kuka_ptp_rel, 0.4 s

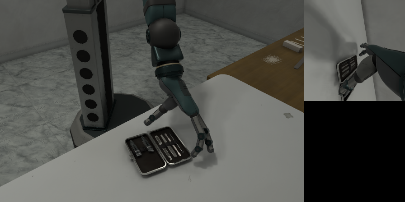R joints 70 89 50 -2 -47, 293 -694 25, -33 -38 -86, 82 -56 -7, 96, tips 16 -20 120, 27 143 97, 4 119 118. Torso joints 807. Camera 275 -1113 451, -5 79 -61, 100 8 3

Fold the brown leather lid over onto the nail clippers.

PTP_REL {A1 0.01, A2 2.53, A3 -3.07, A4 0.53, A5 -0.01}
SET_thumb({thumb_x 1.1, thumb_y -0.4, thumb_z -0.8})
